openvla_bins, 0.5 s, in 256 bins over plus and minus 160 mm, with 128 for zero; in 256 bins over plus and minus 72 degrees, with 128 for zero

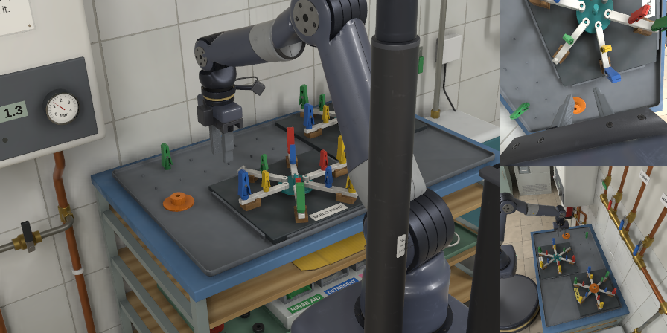R -59 -31 1432, 3 87 49, 52 40 -75, 39. Base. Camera 772, -6 -88 -47

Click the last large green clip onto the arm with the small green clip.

60 107 204 136 126 131 100 128 128 128
